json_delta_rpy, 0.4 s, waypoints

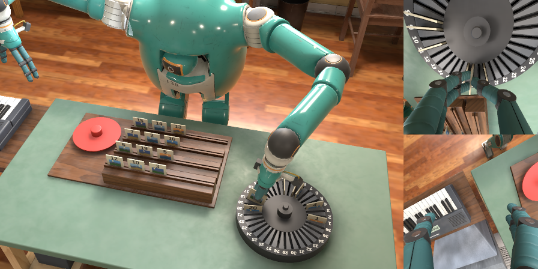R 272 -522 192, 0 0 -100, 48 88 0, 126, tips 0 -75 146, 12 74 147, -12 74 147. L 577 278 79, -13 -14 -98, 95 -30 -8, 0, tips 0 8 144, 12 -5 146, -12 -6 146. Base. Camera 1322 217 1039, -70 -9 -71, -14 99 0

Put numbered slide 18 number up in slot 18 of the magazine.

{"right": {"position": {"x": 0.0, "y": -0.1, "z": -0.1}, "index": {"index_x": 0.0, "index_y": -0.1, "index_z": 0.0}, "middle": {"middle_x": 0.0, "middle_y": -0.1, "middle_z": 0.0}}, "left": {"position": {"x": -2.8, "y": -8.8, "z": -9.5}, "rotation": {"roll": 9.2, "pitch": -3.6, "yaw": -0.3}, "thumb": {"thumb_x": 0.0, "thumb_y": -29.3, "thumb_z": -19.3}, "index": {"index_x": 0.0, "index_y": 24.9, "index_z": -15.0}, "middle": {"middle_x": 0.0, "middle_y": 22.8, "middle_z": -13.6}}, "base": {"forward": -0.1, "left": 0.2, "turn_left": 0.0}}
